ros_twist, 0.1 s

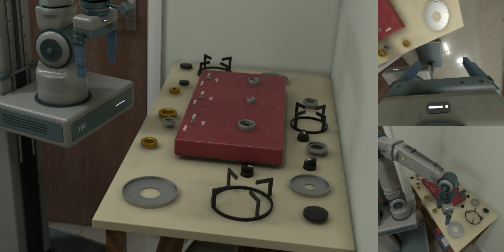R 343 -231 1135, 0 0 -100, 0 -100 0, 110. Base. Camera 1131 -1369 1627, -39 82 -42, 89 45 3

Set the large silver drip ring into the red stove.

twist: {linear: {x: 0.000, y: 0.000, z: 0.000}, angular: {x: 0.00, y: 0.00, z: 0.00}}
gripper: {position: 0.110}
cmd_vel: {linear: {x: 0.064, y: 0.001}, angular: {z: 0.52}}
